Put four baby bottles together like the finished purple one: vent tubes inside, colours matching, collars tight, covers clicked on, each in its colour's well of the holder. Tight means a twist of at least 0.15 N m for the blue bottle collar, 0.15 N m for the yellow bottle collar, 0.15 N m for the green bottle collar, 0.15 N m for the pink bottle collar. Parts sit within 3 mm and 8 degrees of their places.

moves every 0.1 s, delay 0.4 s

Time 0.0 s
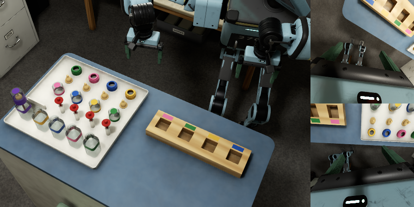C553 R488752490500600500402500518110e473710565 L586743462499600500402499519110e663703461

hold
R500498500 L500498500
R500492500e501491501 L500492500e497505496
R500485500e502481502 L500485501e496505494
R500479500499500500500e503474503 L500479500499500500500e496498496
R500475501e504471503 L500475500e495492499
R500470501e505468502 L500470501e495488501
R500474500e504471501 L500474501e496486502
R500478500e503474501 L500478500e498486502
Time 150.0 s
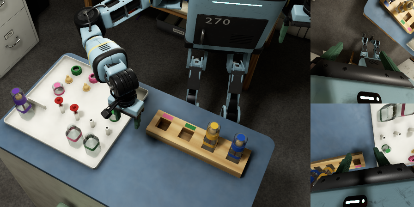C553 R476763425500600500411500545066e440713494 L617708472499600500400499510110e690678472

R467519501
R481512501
hold
hold
hold
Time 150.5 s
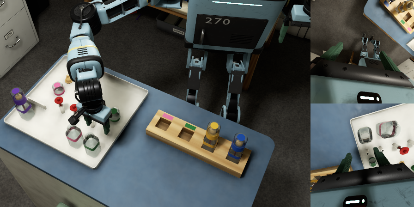C553 R447775425500600500411501545066e436714501 L617708472499600500400499510110e690678472

R496514493501500500500
R492528486
R493537486
R495536490
R497529495
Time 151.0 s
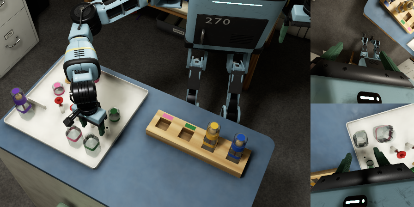C553 R444777425500600499411500545066e436715502 L617708472499600500400499510110e690678472

R499520499
R500510500
hold
hold
R500500500500500500477
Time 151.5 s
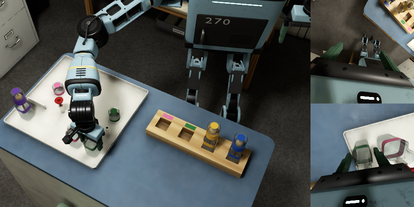C553 R441794419500600500411500545066e442723495 L617708472499600500400499510110e690678472

hold
hold
hold
R500497500500500500492
R502483500
R507469501e492484505
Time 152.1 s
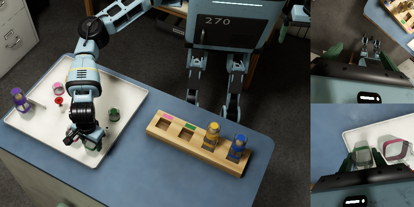C553 R441796420500600500411500545049e442724494 L617708472499600500400499510110e690678472

R523467503
R541474506500500500500
R550482508
R553489508
R554494508
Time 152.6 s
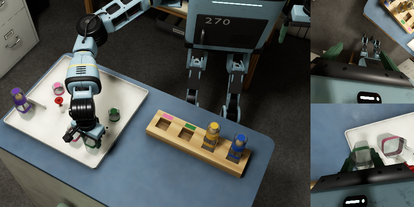C553 R443789420500600500411500545048e441720496 L617708472499600500400499510110e690678472

R555496508e506500491
R554497508
R554498508
R554500509
R554499508
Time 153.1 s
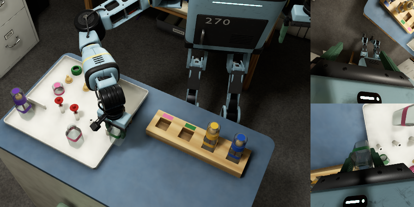C553 R465780424500600500411500545048e440719496 L617708472499600500400499510110e690678472

R555500508e518505479
R555501508499500500500e521505478
R554501508e524507477
R552501509e526507478
R544501507
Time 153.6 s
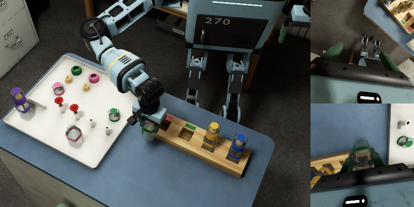C553 R498779431500600500411500545048e447721488 L617708472499600500400499510110e690678472

R532500505500500499500
R517501503
hold
hold
hold
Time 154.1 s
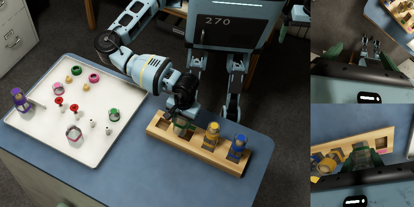C553 R526779436499600499411500545048e460724477 L617708472499600500400499510110e690678472

R500509500
R500518500
R500520501
R500516500
R500516500
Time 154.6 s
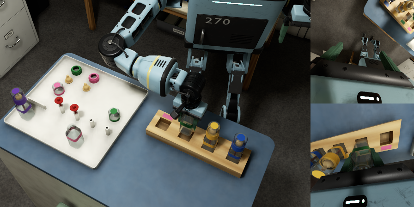C553 R530780437500600500411500545048e463725475 L617708472499600500400499510110e690678472

R500518501
R500517500
R500514500
R501509500500499500500
hold
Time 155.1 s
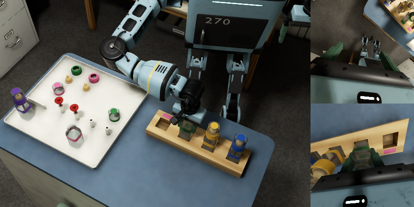C553 R530789437500600500411500545048e463730476 L617708472499600500400499510110e690678472

R500501500
hold
R500501500500500500514
hold
hold
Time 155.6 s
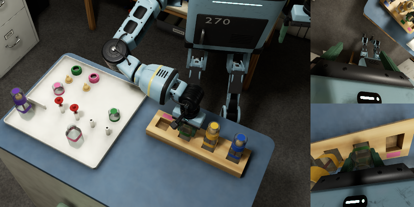C553 R530795437500600500410500545048e464733477 L617708472499600500400499510110e690678472

hold
R500497500
R500486500e497490497
R500473500
R500462500
R499456500500500500470
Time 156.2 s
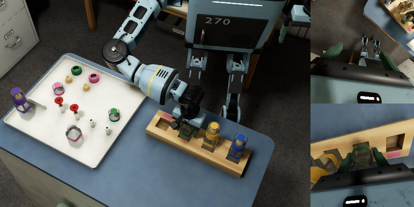C553 R530795437500600500410500545062e464733477 L617708472499600500400499510110e690678472

R491454502
R481456504501499500500
R468467507
R456480509500498500500e469484525
R450491511e466488532
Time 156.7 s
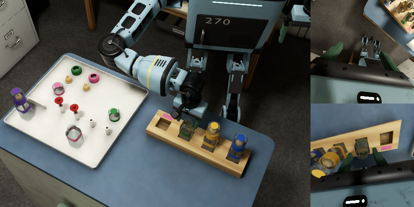C553 R530777438500600499410501544052e462725475 L617708472499600500400499510110e690678472

R449498512500498500500e469492535
R449504512501498500500
R448507511
R448510511500499501500
R449510510500498501500
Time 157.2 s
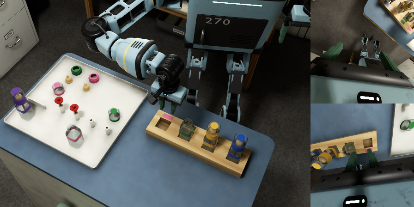C553 R508764441500600499409501542032e448716485 L617708472499600500400499510110e690678472

R449511511
R450511511500498500500
R450512512500498500500
R450512512
R450512511500498501500
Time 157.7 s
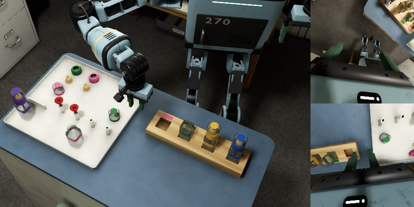C553 R480768446500600500408500539032e434714505 L617708472499600500400499510110e690678472

R449512511
R449512511500498500500
R450511511
R450510512501499500500
R452509511500498501500
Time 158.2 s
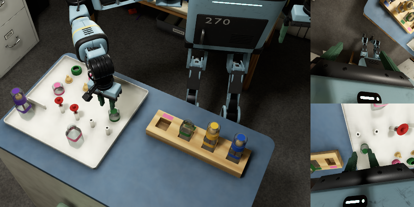C553 R452775451500600500407500536032e428712523 L617708472499600500400499510110e690678472

R461506509
R472503507500499500500
R486501503
R496500501
R500500500
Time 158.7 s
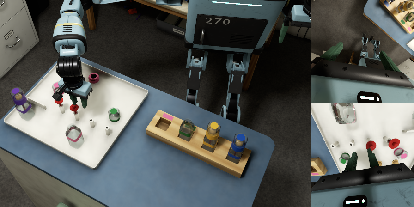C553 R425781456500600500406500533032e426710531 L617708472499600500400499510110e690678472

hold
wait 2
R501508500
R501516500
R501516500e500500494
R500511500e500499496
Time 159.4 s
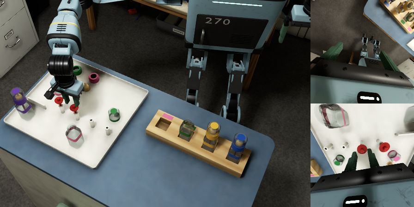C553 R420781457500600500405500532032e426709532 L617708472499600500400499510110e690678472

hold
hold
R500500500
R500500500500500500477
hold
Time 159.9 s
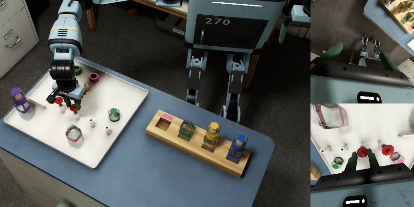C553 R420787457500600500405501532032e426710531 L617708472499600500400499510110e690678472

hold
hold
hold
R500500500500500500496
R500494500
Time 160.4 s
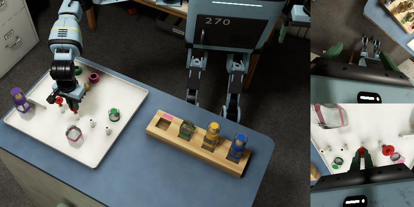C553 R420787457500600500405500532012e426710531 L617708472499600500400499510110e690678472

R500483500
R500472500
R500464500
R510462498500499500500
R528466493500497500500
R542473490501496500500
R549479488501496500500
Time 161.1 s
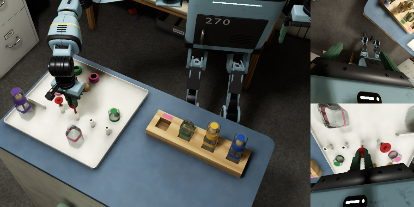C553 R420783457500600500405500532012e426708532 L617708472499600500400499510110e690678472

R551484488500497500500
R552487488500496499500
R553489488500496499500
R553490488500496500500e505502473
R553491488500496500500e508501467
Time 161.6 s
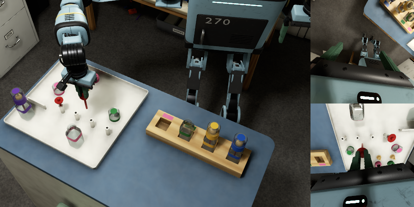C553 R436764454500600500404500527012e426707531 L617708472499600500400499510110e690678472

R554492488500496499500
R554494488500496499500
R554493487500496499500
R554494488500496500500
R554495488500496500500
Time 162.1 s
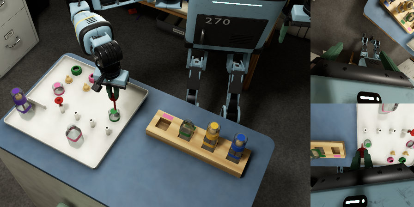C553 R465757449499600499402500520012e429708517 L617708472499600500400499510110e690678472

R554497488500496500500e526501459
R555498488500496499500e529500460
R554499488500497499500e532501462
R554501489500496500500
R548501490499496500500
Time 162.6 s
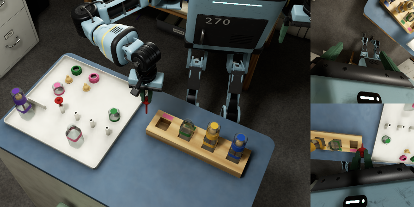C553 R495754444500600500401500513012e439712495 L617708472499600500400499510110e690678472

R537503492499496499500
R522502495500497499500
R509501498
hold
hold
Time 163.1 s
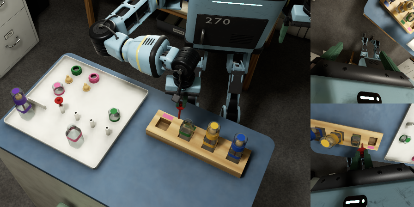C553 R524754439500600500400499506012e458712475 L617708472499600500400499510110e690678472

hold
R500514500
R499528500
R499538500
R499540499499500500500
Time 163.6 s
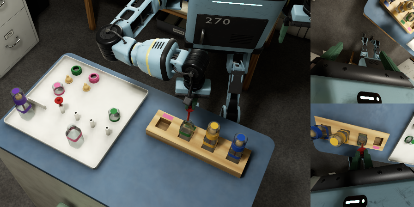C553 R530754437500600500400500503012e462713472 L617708472499600500400499510110e690678472

R500533500e500513503
R500522500
R500515500
R500512500
R500507500
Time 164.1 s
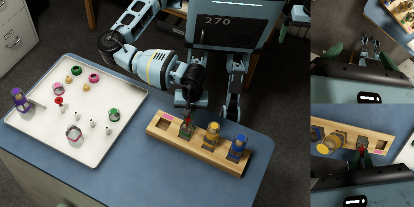C553 R530771437500600500400500503012e462721474 L617708472499600500400499510110e690678472

hold
hold
R500502500500500500516
hold
hold
hold
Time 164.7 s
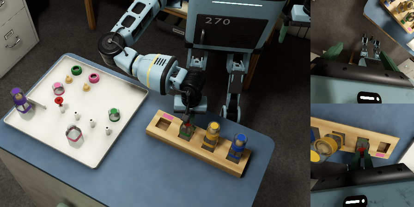C553 R530777437501600500400501503012e462724475 L617708472499600500400499510110e690678472

R495495503500500500514
R487484508500499500500
R476478514500498500500
R463483522500497501500
R455489527500496500500
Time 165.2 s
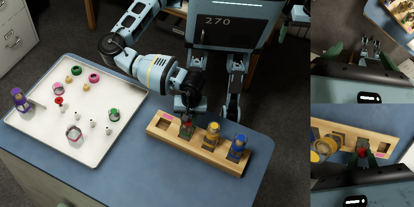C553 R530778437501600500400501503028e462724475 L617708472499600500400499510110e690678472

R453493529501496500500e462488542
R453495529501496500500e465487545
R454496529500496500500e469488548
R453499529500496501500e473489551
R452500529501496500500e477487554
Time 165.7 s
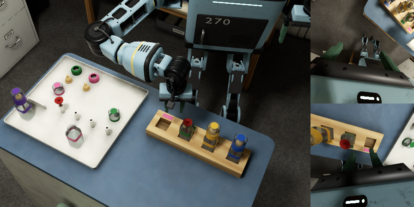C553 R514770446500600499400500498042e448719486 L617708472499600500400499510110e690678472

R452502529501496500500
R453504529501496500500
R453506528500496501500
R453508529500496501500
R454510529501496500500
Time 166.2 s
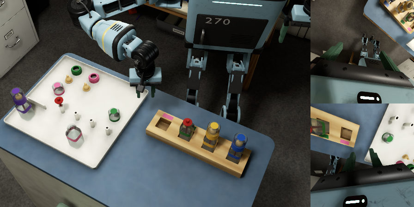C553 R488768461500600500400500491042e430712513 L617708472499600500400499510110e690678472

R454513528501496500500
R455516527500496500500
R455518527500496501500
R457522527500496501500e506491527
R459525526500496500500
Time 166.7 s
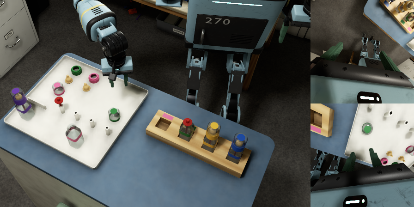C553 R464771474500600500401500484042e425704542 L617708472499600500400499510110e690678472

R460528524500496500500
R463531523500496500500
R470529519500496500500
R480522513500496501500
R489513507500497501500
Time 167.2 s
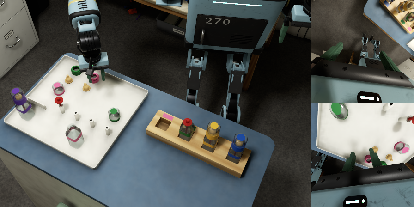C553 R438783489501600500403500476042e427697559 L617708472499600500400499510110e690678472

R496505503
hold
hold
hold
R502514499
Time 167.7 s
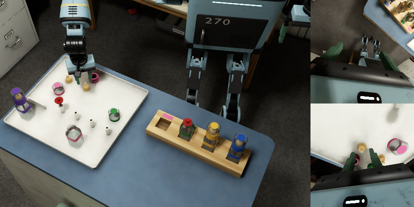C553 R423796497500600499405500469042e427696560 L617708472499600500400499510110e690678472

R503527499
R502527500
R501518500
R501509500
R500503501
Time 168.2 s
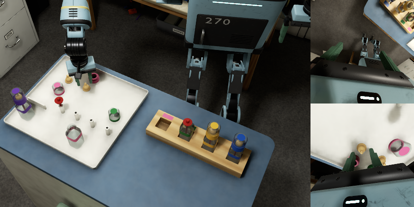C553 R424801498500600500405500469042e427697559 L617708472499600500400499510110e690678472

hold
R500500500500500500479
hold
hold
hold
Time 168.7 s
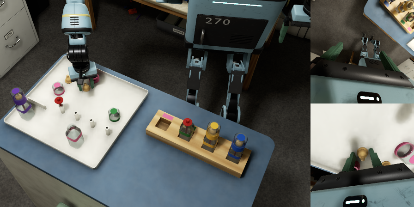C553 R424807498500600500405500469042e426700554 L617708472499600500400499510110e690678472

R500497500
R501482499500498500497
R505467497500497500500e504492515
R517462489500494500500e504494514
R530465481500491500500
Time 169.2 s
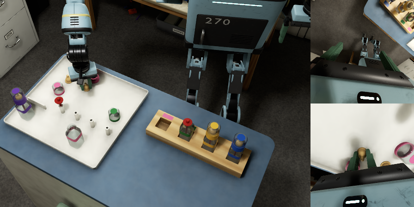C553 R424807498500600500405500469023e426700554 L617708472499600500400499510110e690678472

R538471476501489500500
R541475473500489500500
R544481473500489499500
R545483472500489499500
R545484472500489500500
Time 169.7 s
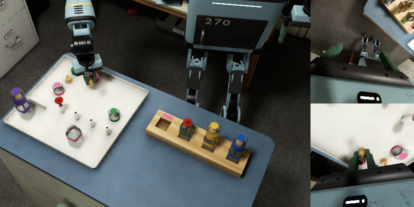C553 R434790492500600499409500458021e427697559 L617708472499600500400499510110e690679472

R546485471500489500500
R546487471500489500500
R546488471500489500500e502515451
R546489471500489499500
R547490471500489499500
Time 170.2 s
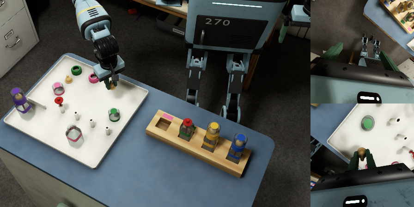C553 R458780478500600500420500440021e425703547 L617708472499600500400499510110e690678472

R548493472501489500500
R547492471500489500500
R547493471500489499500
R547494471500489499500
R547495472500489500500e530504451
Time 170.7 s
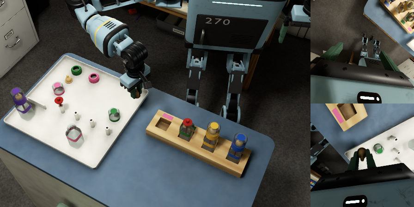C553 R484774464500600500435500424021e428712520 L617708472499600500400499510110e690678472

R547497472499489500500
R547499471499489500500
R545501473500488500500
R536501478500488500500
R526502484500490499500
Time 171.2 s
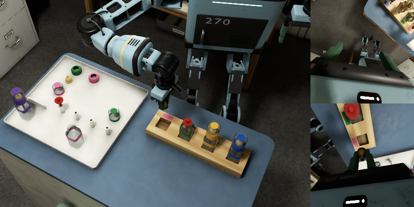C553 R510770449500600500452500412021e443717491 L617708472499600500400499510110e690678472

R513501492499494499500
hold
hold
hold
R500508499
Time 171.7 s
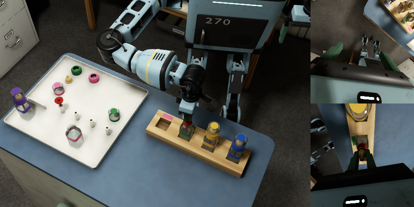C553 R529771438500600501470501405021e461719474 L617708472499600500400499510110e690678472

R500514499
R499515500
R499512500
R499511501
hold
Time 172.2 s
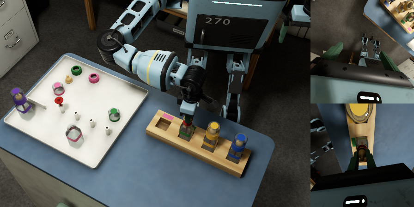C553 R530773437501600500471500404021e462720474 L617708472499600500400499510110e690678472

hold
hold
hold
R500500500500500501517
hold
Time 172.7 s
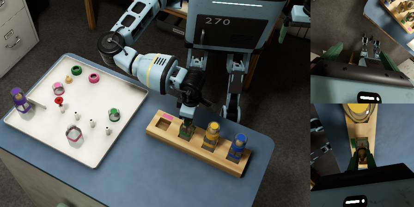C553 R530777437501600500471500404023e462723474 L617708472499600500400499510110e690678472

hold
hold
hold
R500494500
R500487500
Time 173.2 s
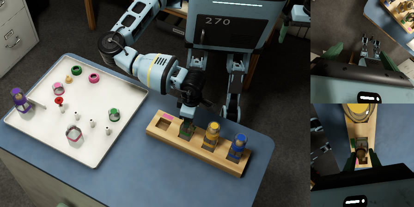C553 R530777437500600500471500404040e462722474 L617708472499600500400499510110e690678472

R500480500e498487498
R498476501500499500522
R487475509500496500500
R473477520501492500500
R462484528501490500500
R458493531500489500500
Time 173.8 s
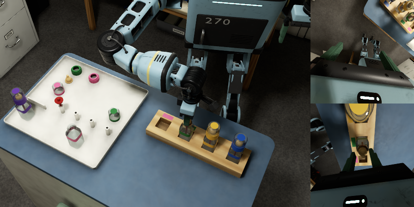C553 R530772438500600500471500404040e462720474 L617708472499600500400499510110e690678472

R458500532500489500500
R458503532501490500500
R457505532501490500500
R457506532500489500500
R457508532500489500500
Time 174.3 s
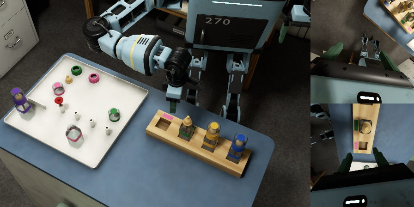C553 R517762446500600500483500401062e447714485 L617708472499600500400499510110e690678472

R458509531501490501500
R458510531501490501500
R458510532501490500500
R458511532501490500500
R458512532500489500500
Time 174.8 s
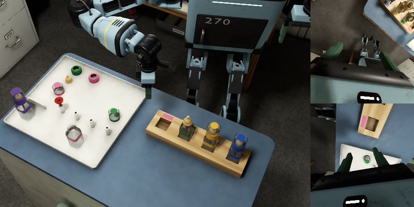C553 R491765465501600499506499400062e430711513 L617708472499600500400499510110e690678472

R458513531500489500500
R458513531500489501500e507483548
R459514531500489501500e510487542
R459515531501490500500e511488536
R459517532501490500500
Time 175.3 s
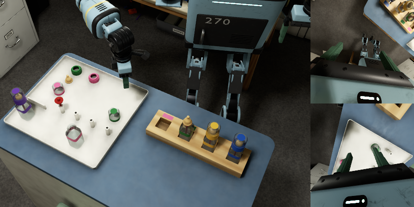C553 R470770480500600500523500403062e425703544 L617708472499600500400499510110e690678472

R459516531500489500500
R460518531500489500500
R461519530500489500500e507493515
R461521530500489501500e506497513
R462522530501489501500
